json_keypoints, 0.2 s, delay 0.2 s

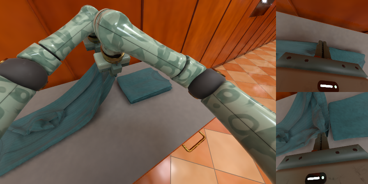R 568 114 988, 45 26 -86, 49 -87 -1, 2. L 760 234 988, 45 26 -86, 50 -87 0, 3. Base. Head 0 45. Camera 220 0 1219, 71 0 -71, 0 -100 0
{"right": {"points": [514.3, 82.3, 1090.3, 562.3, 123.1, 987.6, 573.2, 103.9, 987.4]}, "left": {"points": [705.9, 202.7, 1090.8, 765.4, 223.9, 988.2, 754.0, 243.7, 988.2]}, "base": [0.0, 0.0, 0.000], "head": [0.002, 0.787]}

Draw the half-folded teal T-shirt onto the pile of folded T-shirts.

{"right": {"points": [514.8, 82.1, 1092.4, 563.5, 122.3, 989.9, 573.4, 104.9, 989.7]}, "left": {"points": [705.8, 202.8, 1092.5, 765.4, 225.2, 990.3, 755.4, 242.6, 990.2]}}
